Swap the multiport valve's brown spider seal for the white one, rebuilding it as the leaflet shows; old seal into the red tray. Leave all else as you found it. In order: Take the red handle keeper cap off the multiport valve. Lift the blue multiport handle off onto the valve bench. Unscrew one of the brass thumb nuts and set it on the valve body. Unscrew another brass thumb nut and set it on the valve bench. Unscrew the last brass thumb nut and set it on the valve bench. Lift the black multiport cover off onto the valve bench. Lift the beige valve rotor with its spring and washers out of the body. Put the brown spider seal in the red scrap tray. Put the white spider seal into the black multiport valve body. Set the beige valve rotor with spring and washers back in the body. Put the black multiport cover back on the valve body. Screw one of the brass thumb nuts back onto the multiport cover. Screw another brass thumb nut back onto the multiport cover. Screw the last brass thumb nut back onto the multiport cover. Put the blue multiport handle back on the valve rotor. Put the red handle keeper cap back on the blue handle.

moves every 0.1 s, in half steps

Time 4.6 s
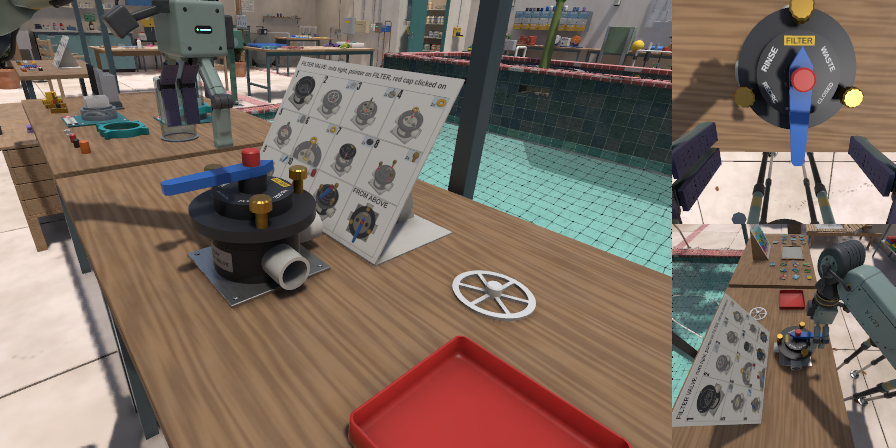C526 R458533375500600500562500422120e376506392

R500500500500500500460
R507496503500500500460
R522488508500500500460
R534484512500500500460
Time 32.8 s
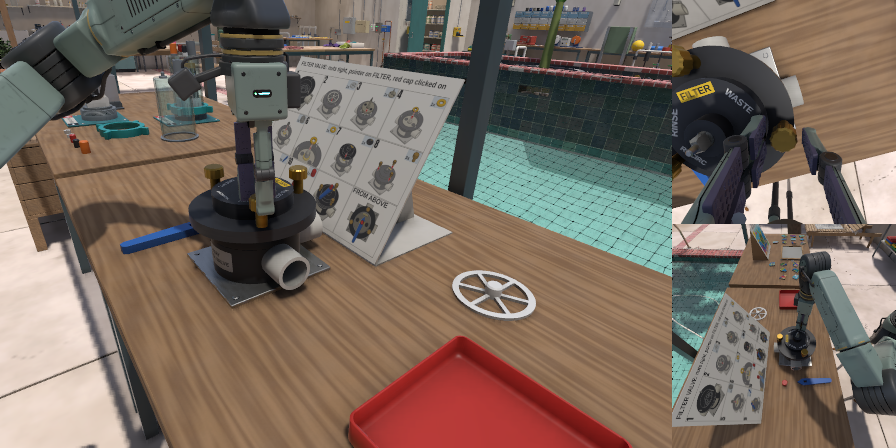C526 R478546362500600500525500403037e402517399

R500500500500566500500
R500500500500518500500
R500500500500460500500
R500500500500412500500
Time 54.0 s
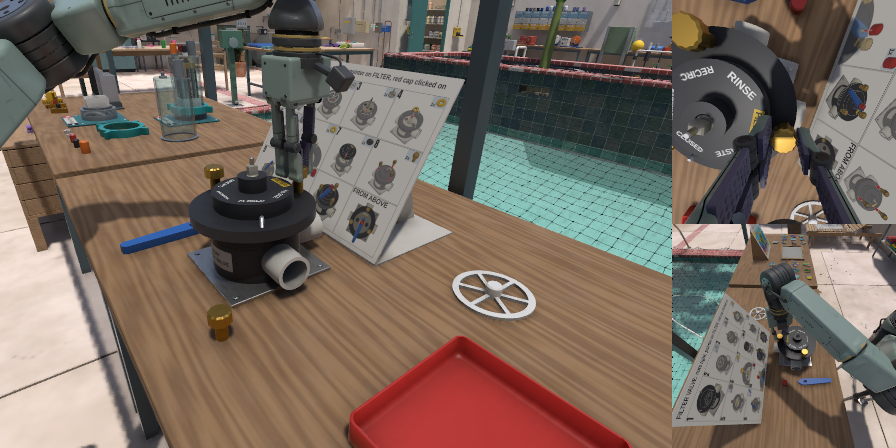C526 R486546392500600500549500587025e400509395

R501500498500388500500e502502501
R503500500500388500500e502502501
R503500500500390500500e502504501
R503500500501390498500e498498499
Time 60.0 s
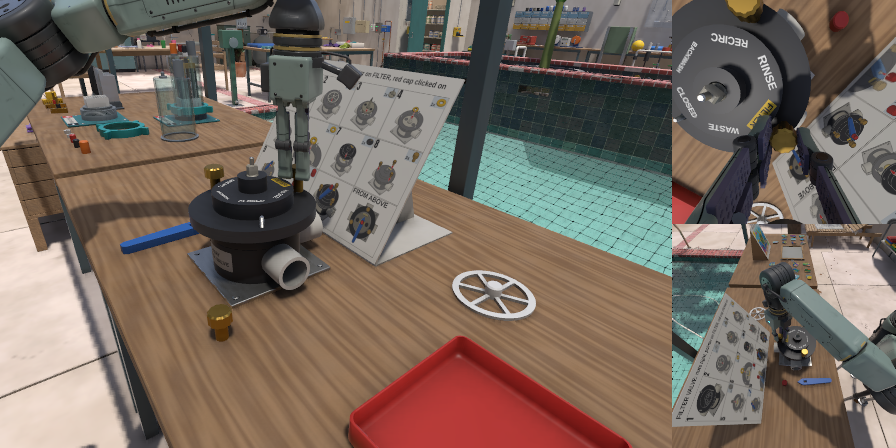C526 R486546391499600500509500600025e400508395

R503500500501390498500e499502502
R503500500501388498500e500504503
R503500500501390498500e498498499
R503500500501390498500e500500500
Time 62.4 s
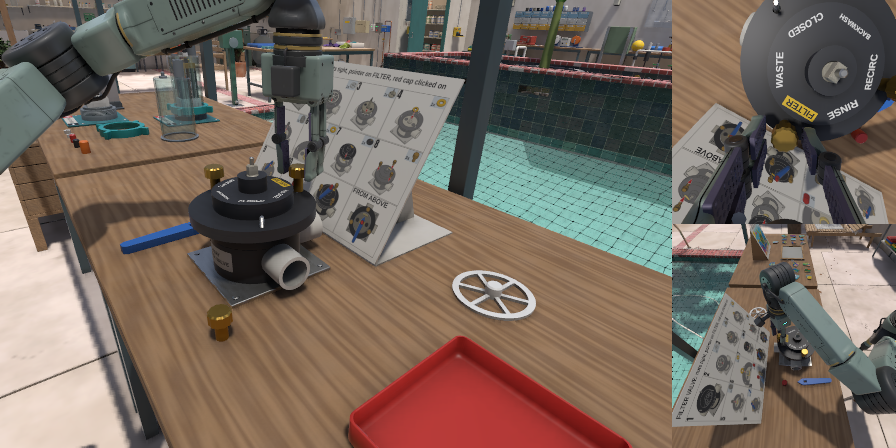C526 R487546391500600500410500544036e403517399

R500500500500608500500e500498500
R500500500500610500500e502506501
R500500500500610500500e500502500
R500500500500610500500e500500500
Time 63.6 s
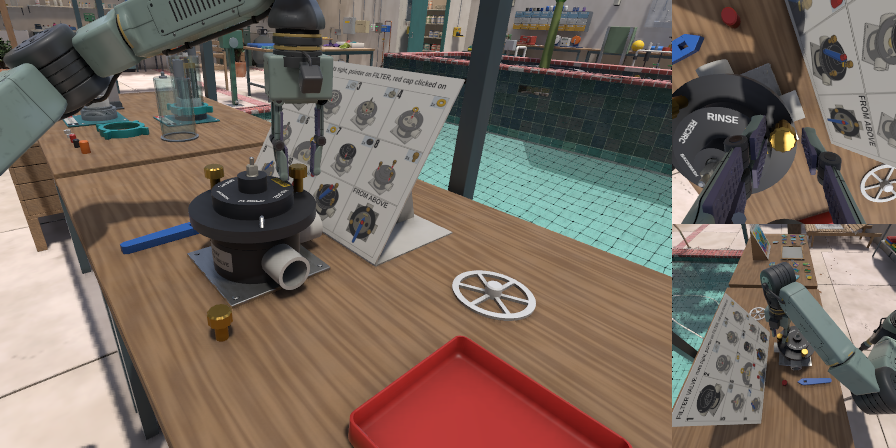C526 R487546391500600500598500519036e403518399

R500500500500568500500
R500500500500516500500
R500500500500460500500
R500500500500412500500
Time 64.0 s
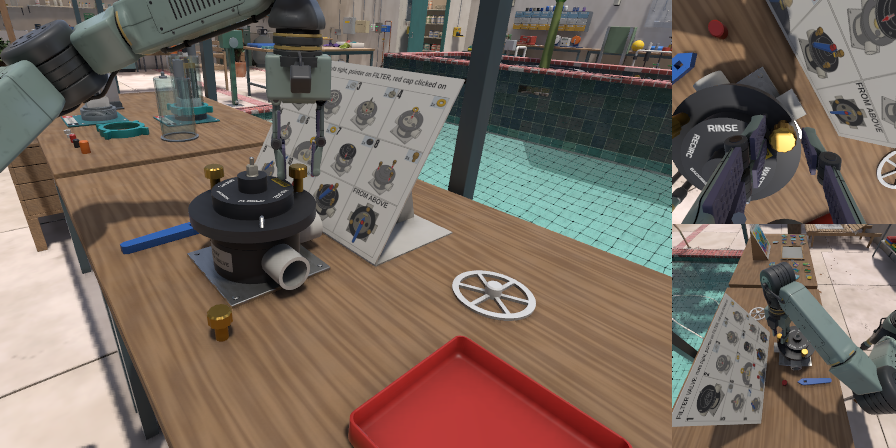C526 R487546391500600500599500512036e403517399

R500500500500392500500
R500500500500390500500
R500500500500390500500
R500498500501390498500e494484492
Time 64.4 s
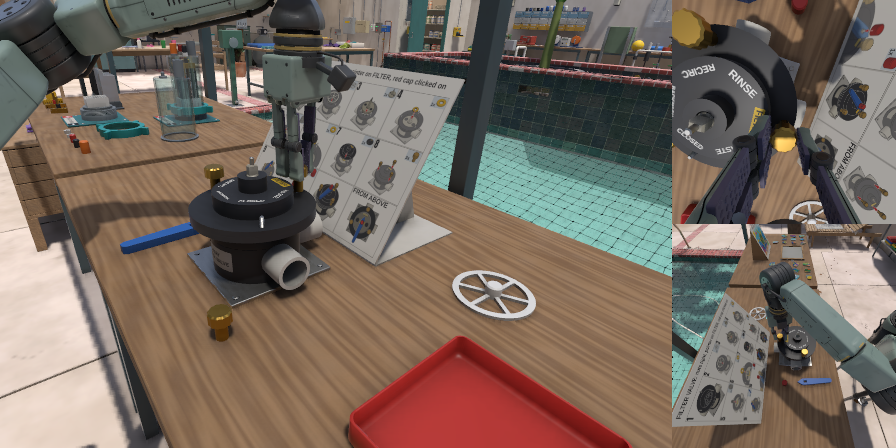C526 R487546391500600500549500587025e400509395

R500498500501390498500e495494496
R500498500500388500493e498500499
R500498500500390500504e497494497
R500498500501388498500e500498500
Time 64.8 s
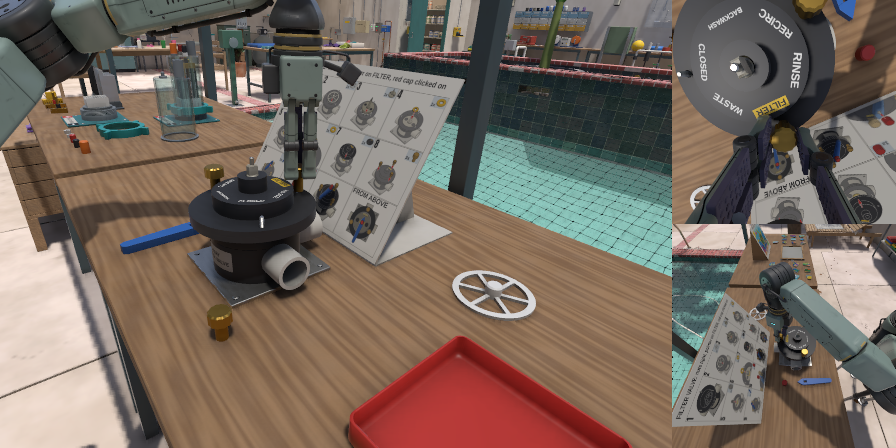C526 R487546391500600500468500595025e400508395

R501498498501390498500e500504503
R501498498500390500500e501498498
R501498498500390500500e501498498
R501498498500388500500e501498498
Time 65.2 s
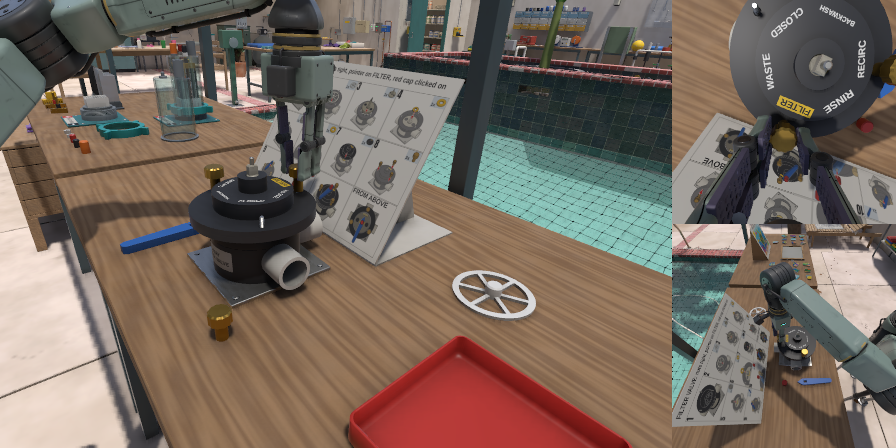C526 R487546391500600500408500540025e399509395

R501498498500390500500e503504503
R501498498500390500500e501496498
R503498500500390500500e503498500
R503498500500388500500e501492496
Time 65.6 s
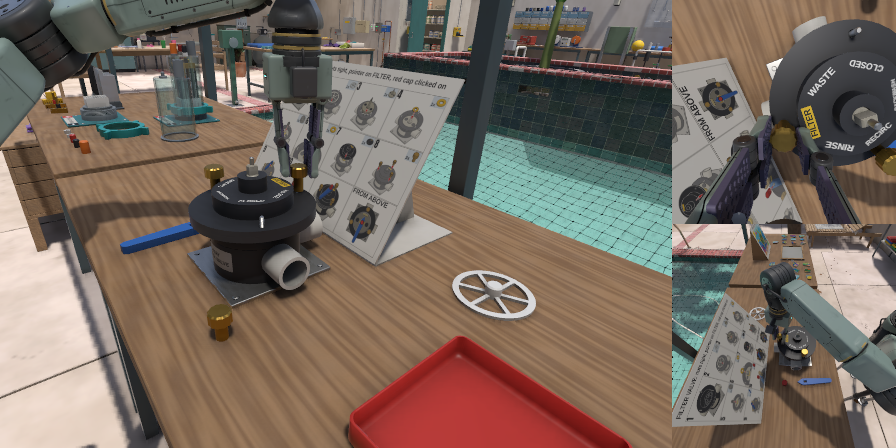C526 R487546391500600500409500458025e399508395

R503496500500386500500e504498498
R501494498500398500500e498494496
R501496498500436500500
R500498500500478500500
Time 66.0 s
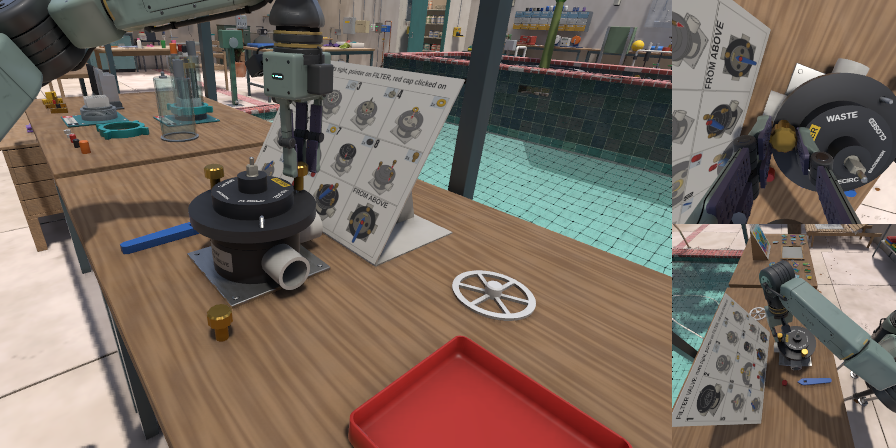C526 R487545391500600500448500414025e399507394

hold
hold
R500480500500504500500
R501460498501512498500
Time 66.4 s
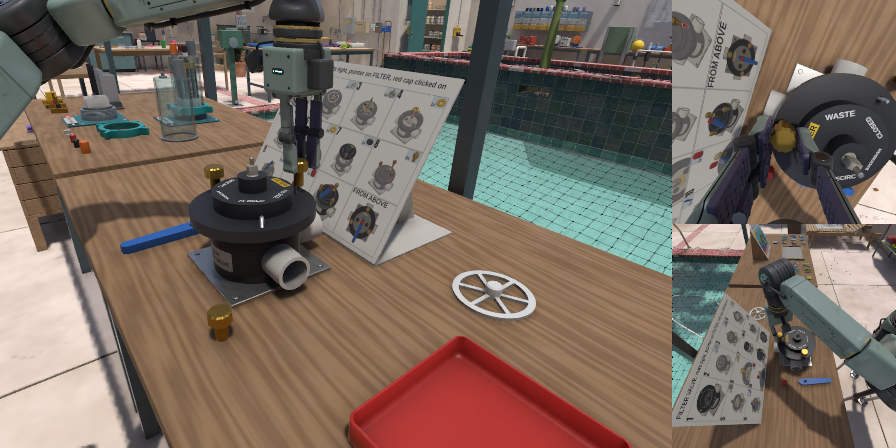C526 R487542391500600500447500415025e400506394

R509458489501526498500
R519470477500540500500
R531488458502556501500
R541504443500570500500e554520503
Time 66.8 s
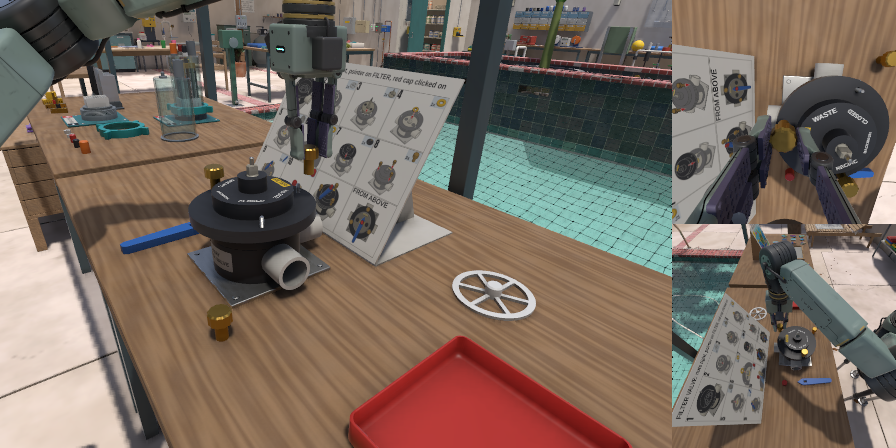C526 R492537384500600500421500439025e405505392

R547520435500578500500e560530505
R553534432500586500500e566534505
R552546429500592500500
R549556434500592500500
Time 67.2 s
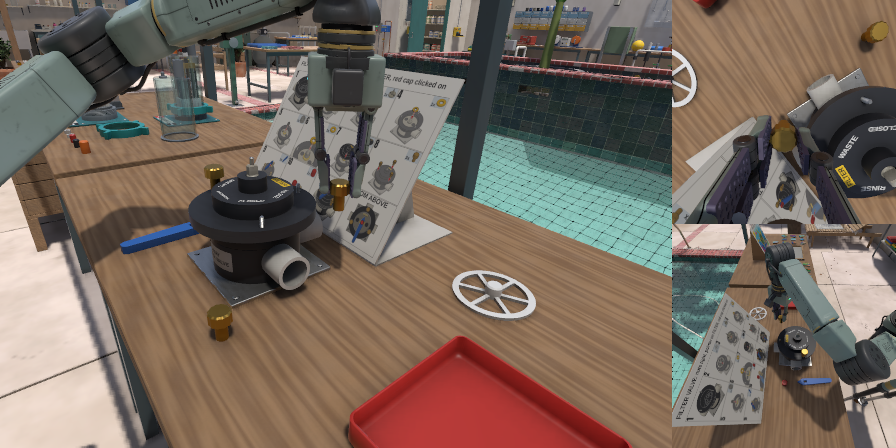C526 R503546370500600501400500501025e419512393

R541566443498590499500
R534572455498588499500
R522570469498578499500
R515564479498566499500e510524503
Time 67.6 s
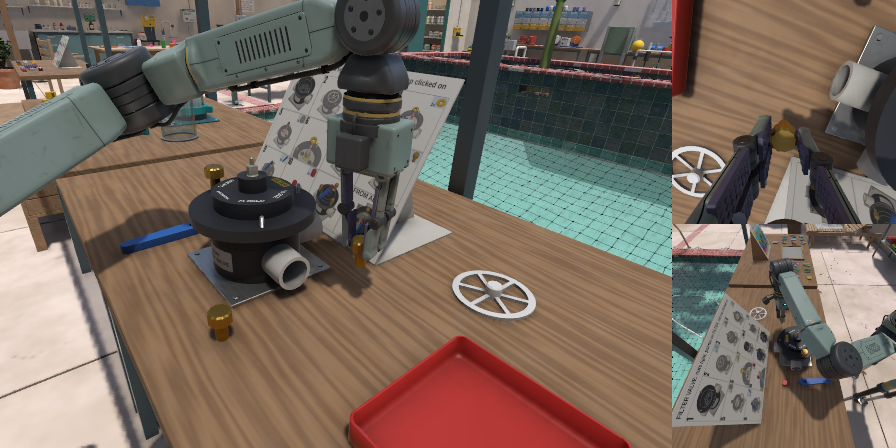C526 R510561361500600500420500559025e429523394

R507556488500552500500e500512503
R504546495500540500500
R501536498500524500500
R500526500
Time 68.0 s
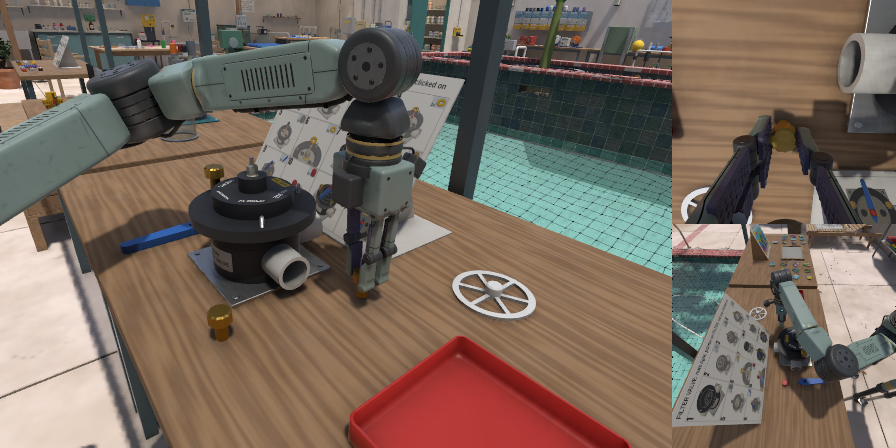C526 R510571359500600500437500578025e430527395

hold
R500502500498500499512
hold
R499500502
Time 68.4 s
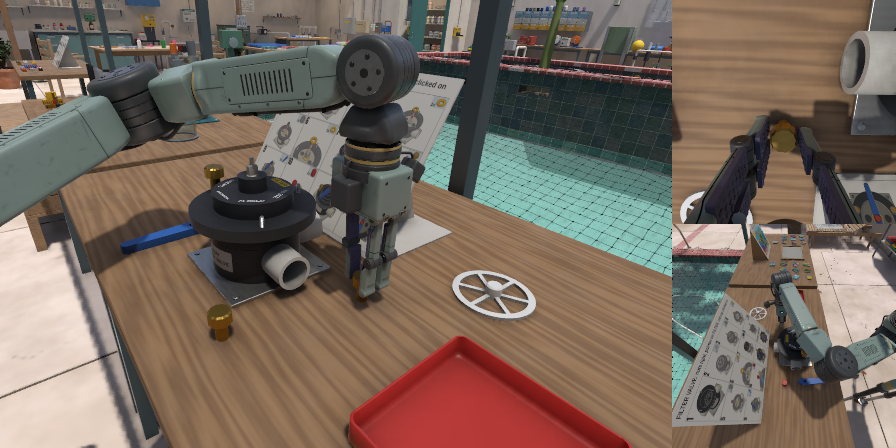C526 R510572359500600500437500578032e429528395

hold
hold
hold
R500480500502506501500
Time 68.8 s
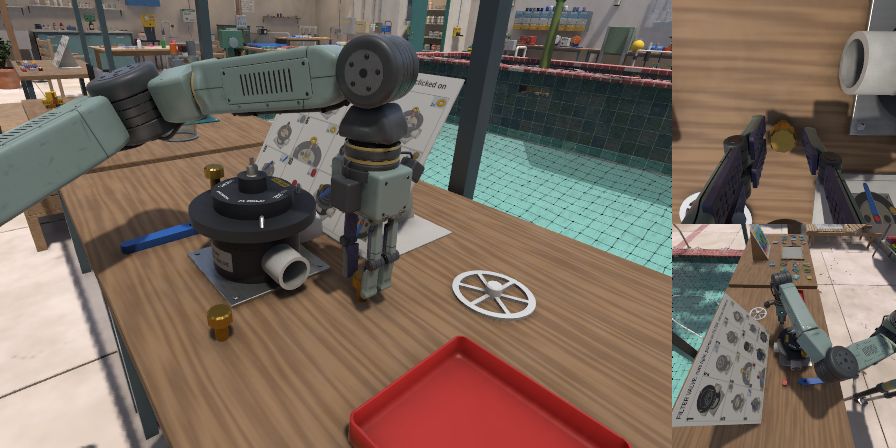C526 R510571360500600500438500578037e429528395

R497458500502516501500
R483444499500546500500
R466440498500576500500e475474503
R450440501500590500500e459468506
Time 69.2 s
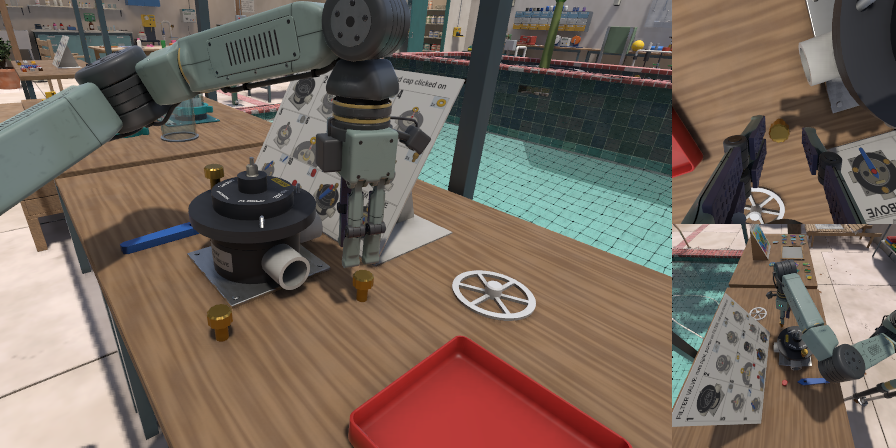C526 R505559359500600500474500597037e427523395

R440444500500594500500e458484510
R435448507499596502500e448480510
R436452512499596502500e445476507
R433452515499598502500e439474505
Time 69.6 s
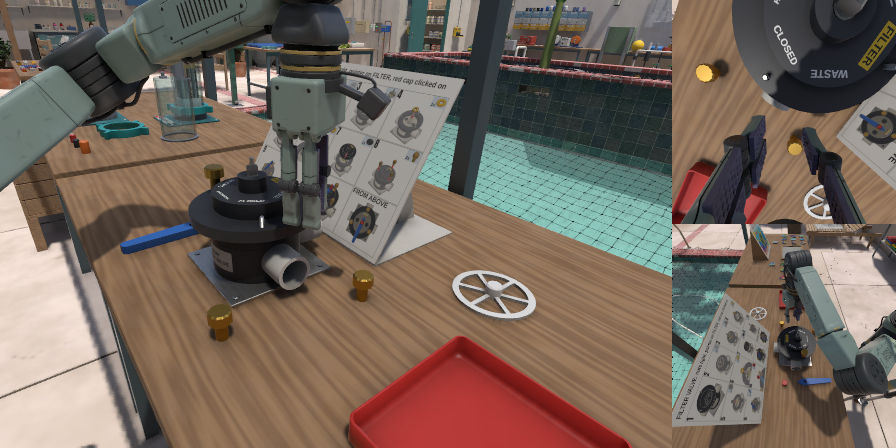C526 R491548361501600500544500590037e416518397

R434456518499596502500e441478503
R434458524502598501500e439482502
R436460528502596501500e439486502
R437462536499596502500e436486500
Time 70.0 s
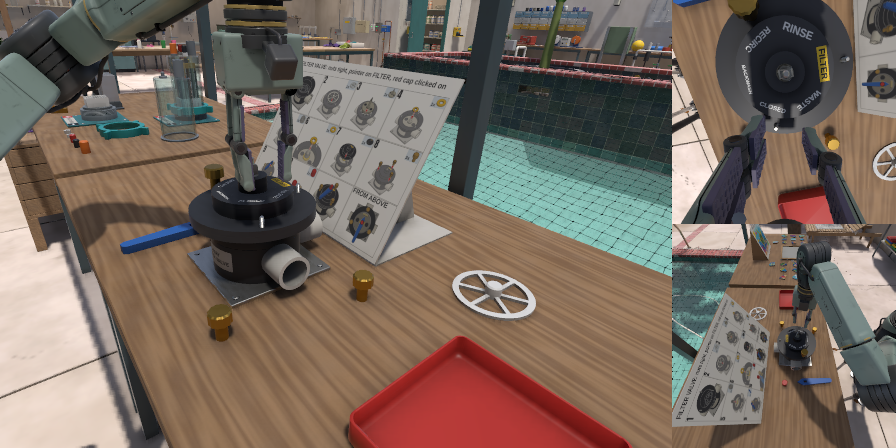C526 R477539367501600501593499537037e402514398

R439466543499596502500e433486497
R440472549500598503500e434490495
R443476554502598501500e438494494
R449488559499596502500e439496492
